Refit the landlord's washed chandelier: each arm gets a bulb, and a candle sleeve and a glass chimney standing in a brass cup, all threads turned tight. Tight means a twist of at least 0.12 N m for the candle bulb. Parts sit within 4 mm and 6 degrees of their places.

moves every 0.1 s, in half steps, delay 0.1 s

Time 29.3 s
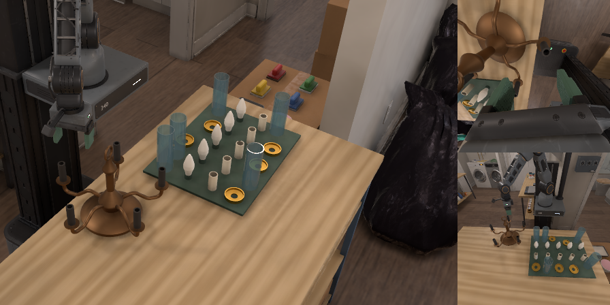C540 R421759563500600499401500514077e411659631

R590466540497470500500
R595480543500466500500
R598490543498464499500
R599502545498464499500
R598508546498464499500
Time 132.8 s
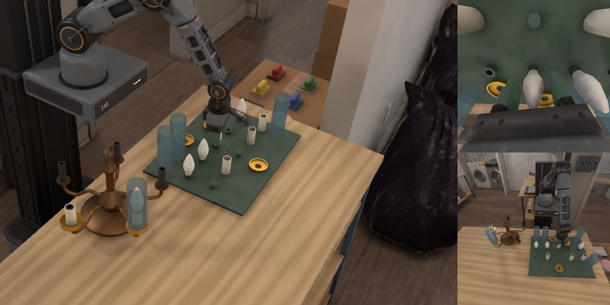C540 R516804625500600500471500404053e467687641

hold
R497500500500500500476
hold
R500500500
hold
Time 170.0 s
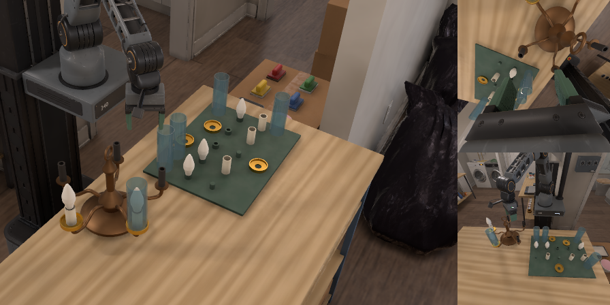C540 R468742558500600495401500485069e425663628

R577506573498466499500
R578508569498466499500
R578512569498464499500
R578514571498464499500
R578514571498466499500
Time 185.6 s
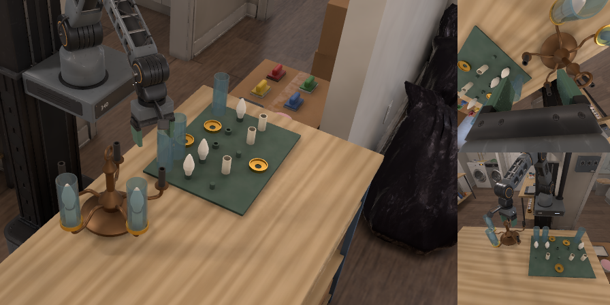C540 R476748553504600493417499445077e431667623

R586528560503478500500
R585530558503478500500
R583530557502476501500
R582532559502478501500
R583534557503478500500
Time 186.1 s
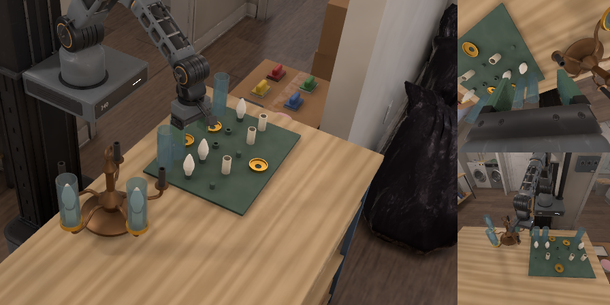C540 R498756568504600495429499429077e440671625

R583536557504478501500
R582538556502480501500
R580540557502480501500
R579544556502482501500
R579548553502482501500
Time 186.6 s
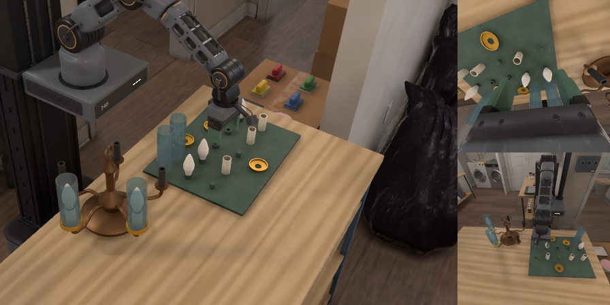C540 R523768585502600498446500416077e457682627

R577552552502482501500
R573556551502484501500
R570562548500486500500
R565570544500488500500
R555578538502490501500
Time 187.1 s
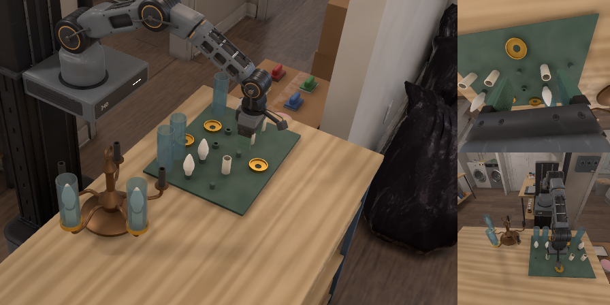C540 R541782597501600499458499409077e470696630

R543582530502492501500
R529576518501494498500
R516568509
R506552502
R503538500
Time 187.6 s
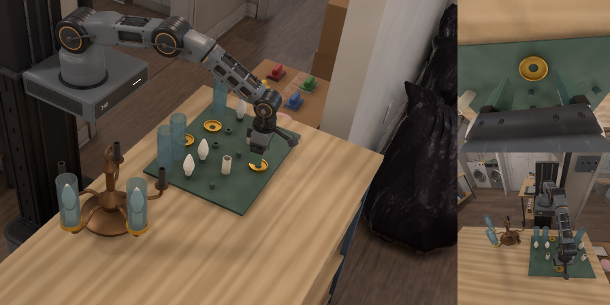C540 R550804604500600500464500407077e479719632

R500520500
R498506499
hold
hold
R500500500500498500500
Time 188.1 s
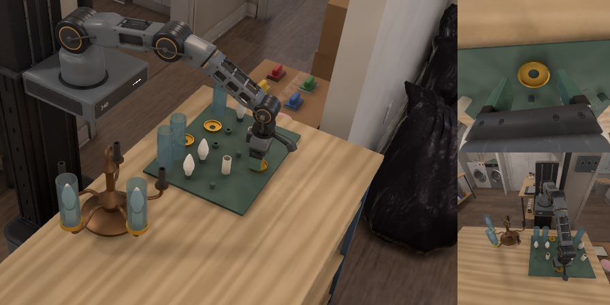C540 R550807603500600500464500407077e479721632

hold
hold
R498510499
R498520499
R500528500
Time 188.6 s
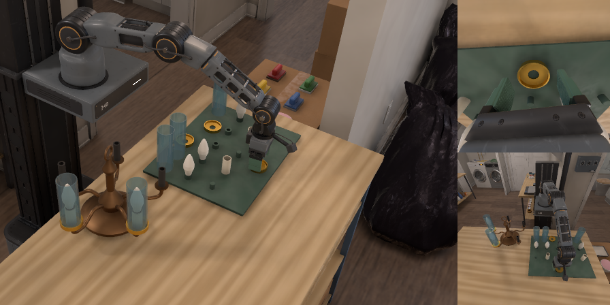C540 R550809603500600500464500407077e479722632

R500530500
R500520500
R500506500
hold
hold
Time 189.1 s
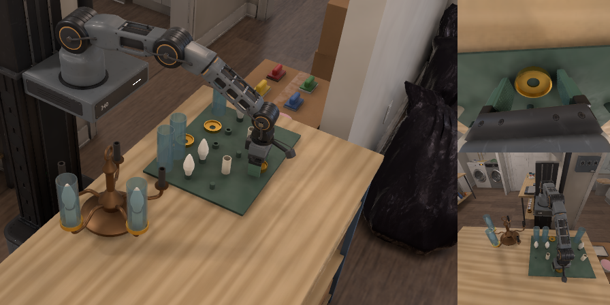C540 R550813603500600500464500407077e480726631

R500500500500500500476
hold
hold
hold
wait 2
R500496500
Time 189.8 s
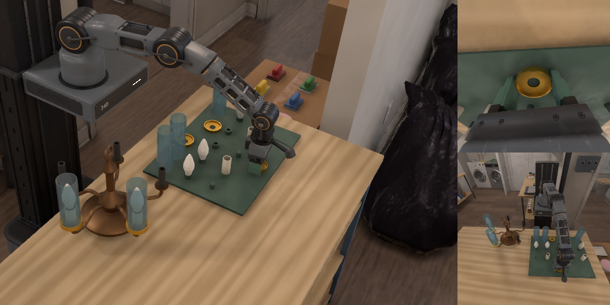C540 R550813603500600500464500407058e480725631

R498480499
R497462497
R487442491500504500500
R471430482500506500500
R453426469500508500500
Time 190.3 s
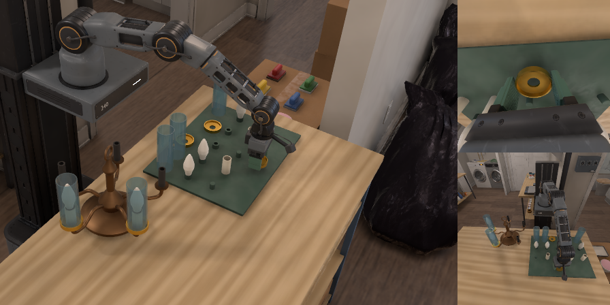C540 R548803602501600500463500407058e477713631

R438430459499512502500
R426438454500514503500
R423446451502516501500
R420452448500518500500
R417456446500518500500
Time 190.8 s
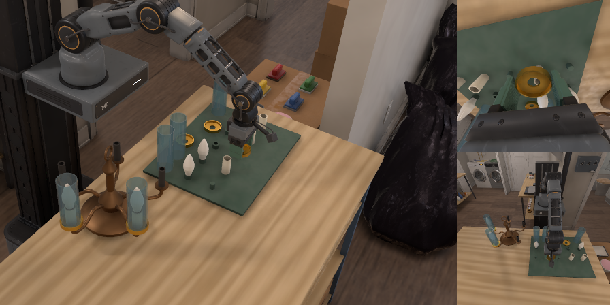C540 R529786591501600500451500413058e464691626

R414460446500518503500
R414462446500520503500
R414466446500520500500
R414468443500520500500
R414470443500522500500
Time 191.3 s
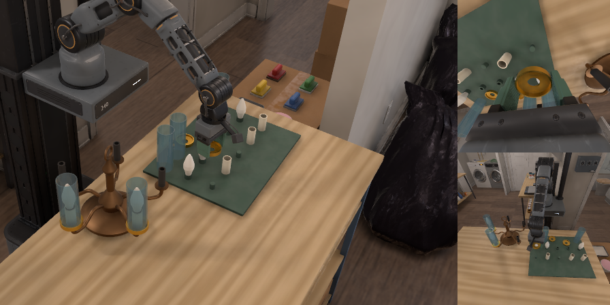C540 R508777578501600500438500422058e453680623

R413474445499524502500
R414480446500524503500
R419490447502522501500
R430506455500518500500
R447520467499514502500
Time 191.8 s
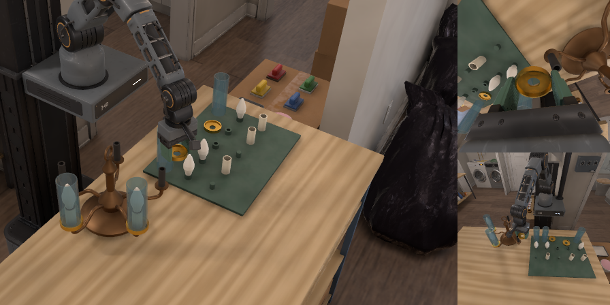C540 R482771561501600500421501439058e438674617

R471530482499508502500
R491530492
R498518499
hold
hold
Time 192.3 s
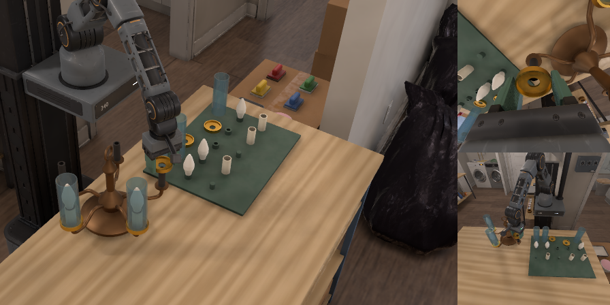C540 R476777558500600500418500443058e438676614

hold
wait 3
R501502498
R500506497
R500510497
R500510497
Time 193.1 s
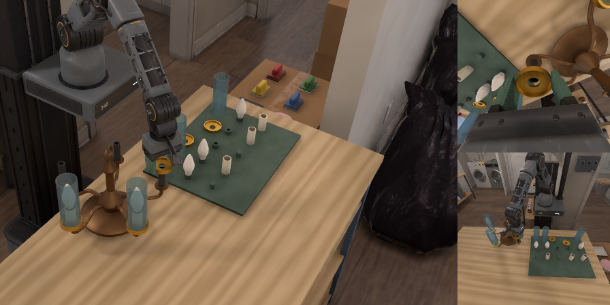C540 R477778558500600500418500443058e439677614

R501510498
R500510500
R500508500
R500504500
hold
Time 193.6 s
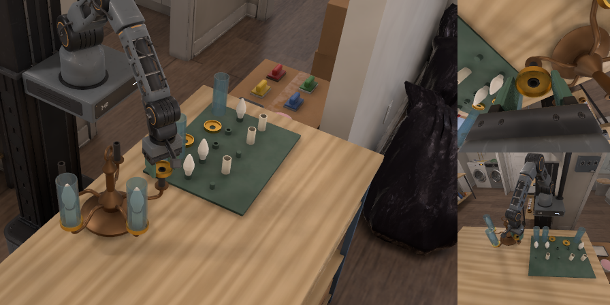C540 R477781558500600500418500443058e439678613

hold
R500518500
R500538500
R500552500
R500554500
R500542500
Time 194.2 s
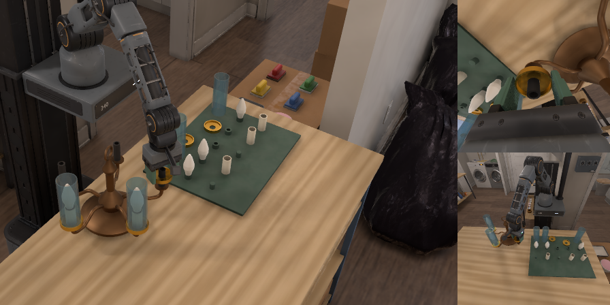C540 R477790558500600500418500443058e442684609

R500526500
R500512500
hold
hold
R500500500
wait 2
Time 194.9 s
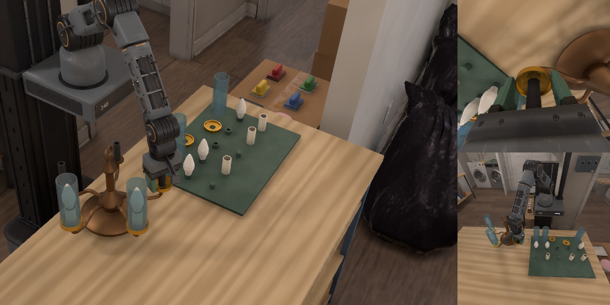C540 R477794557500600500418500443058e443685608

hold
R500500500500500500519
hold
hold
hold
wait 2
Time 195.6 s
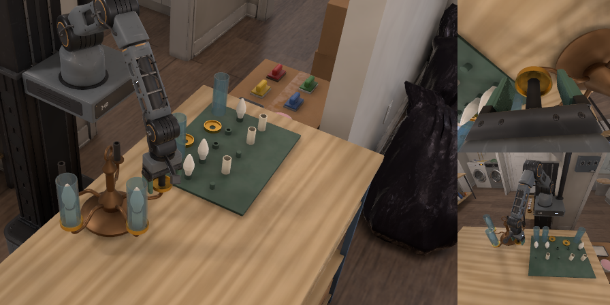C540 R477794557500600500418500443077e443685608

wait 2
R500484500
R500466503
R502444504
R508430507500498500500
R521428516500494500500
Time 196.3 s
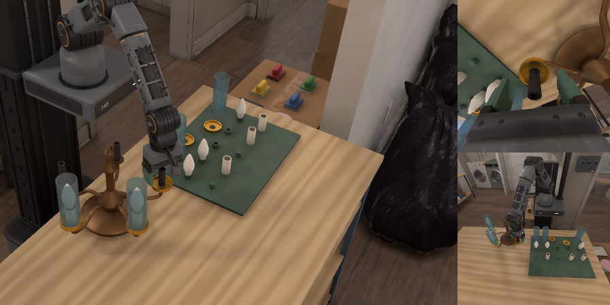C540 R477783558500600499419500442077e440679612

R534434528500490500500
R552450543500484500500
R566472555502480501500
R575492560502478501500
R576506562501478498500
